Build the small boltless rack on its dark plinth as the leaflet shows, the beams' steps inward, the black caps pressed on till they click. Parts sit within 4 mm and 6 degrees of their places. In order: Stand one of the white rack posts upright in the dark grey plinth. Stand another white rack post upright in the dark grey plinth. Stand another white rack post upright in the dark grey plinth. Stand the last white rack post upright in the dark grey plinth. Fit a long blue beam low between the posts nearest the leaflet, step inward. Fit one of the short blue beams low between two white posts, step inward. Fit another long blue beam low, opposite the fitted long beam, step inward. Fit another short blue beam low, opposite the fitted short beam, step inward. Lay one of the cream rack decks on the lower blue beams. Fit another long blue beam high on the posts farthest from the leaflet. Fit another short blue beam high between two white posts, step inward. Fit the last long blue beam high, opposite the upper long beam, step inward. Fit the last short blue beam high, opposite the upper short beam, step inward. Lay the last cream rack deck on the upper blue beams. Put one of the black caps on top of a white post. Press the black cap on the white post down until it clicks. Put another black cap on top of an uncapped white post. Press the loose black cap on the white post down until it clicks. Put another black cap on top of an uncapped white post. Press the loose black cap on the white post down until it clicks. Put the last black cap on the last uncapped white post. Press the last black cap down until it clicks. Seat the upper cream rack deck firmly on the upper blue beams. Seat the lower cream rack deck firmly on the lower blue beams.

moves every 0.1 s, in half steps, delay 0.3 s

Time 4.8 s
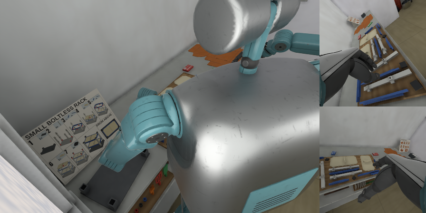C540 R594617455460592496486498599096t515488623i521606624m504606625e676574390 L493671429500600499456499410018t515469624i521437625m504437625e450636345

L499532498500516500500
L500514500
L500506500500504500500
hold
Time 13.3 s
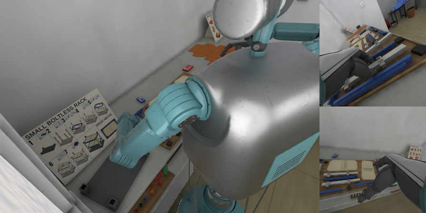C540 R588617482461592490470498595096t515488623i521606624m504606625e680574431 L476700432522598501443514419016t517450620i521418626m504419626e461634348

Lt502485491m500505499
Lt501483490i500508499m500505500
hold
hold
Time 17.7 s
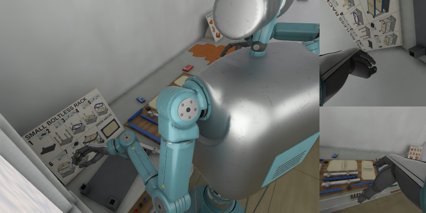C540 R588617482461592490470498595096t515488623i521606624m504606625e680574431 L408659348439525424578502438012t518447619i522421626m504419625e497643310

L498518497494500499500
L499510498497500500500
hold
hold
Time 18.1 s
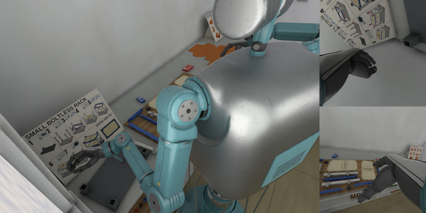C540 R588617482461592490470498595096t515488623i521606624m504606625e680574431 L406661345443518420581495441012t518447619i522421626m504419625e495644312

hold
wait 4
L502488506503506493500t497525505i499507499m500506500
L502476513504512485500i499513499m500511500
L502468523506516481500m500512500
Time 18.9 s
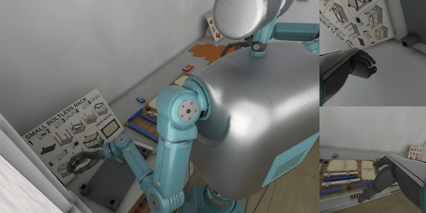C540 R588617482461592490470498595096t515488623i521606624m504606625e680574431 L406662345443518420581495441012t518447619i522421626m504419625e495644312

L500468532508518477500i499505500m500507500
L496476550508522473500t500503501i500503500m500505500
L492490565508524473500t500498500i500501500m500500499
L495500572508524473500t501489498i500506499m500502499
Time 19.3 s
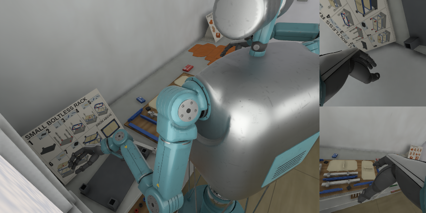C540 R588617482461592490470498595096t515488623i521606624m504606625e680574431 L406656350438529427573487433024t515471624i521433625m504431625e493642310

L502506572506524471500t500498500i500501500m500501500
L513506567506524471500t500503501m500502501
L522508563506524471500i500498501e470496516
L531512561508524473500
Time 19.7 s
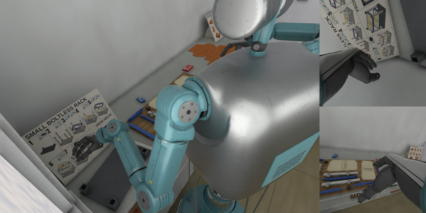C540 R588617482461592490470498595096t515488623i521606624m504606625e680574431 L405656365434545440556477421015t515465623i521437625m504433625e485642314

L538516561506526474500t500502500i500499500
L543520560505526472500
L546522558506524471500
L550526557505524469500
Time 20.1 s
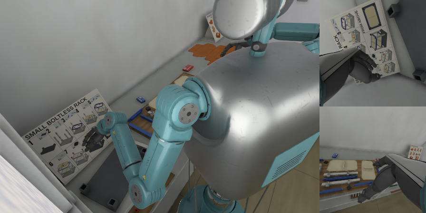C540 R588617482461592490470498595096t515488623i521606624m504606625e680574431 L411659378435561454536472411022t515472625i521435626m504434626e480642318

L556532556504524470500
L559534552504524470500
L562536549505524469500
L562538547505524469500
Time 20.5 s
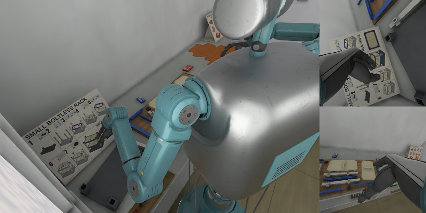C540 R588617482461592490470498595096t515488623i521606624m504606625e680574431 L422665391442575468513469406023t515472624i521434625m504434626e479643323

L564540543505522469500
L565540537505522469500
L568540533504522468500
L566540527504520468500e516508516
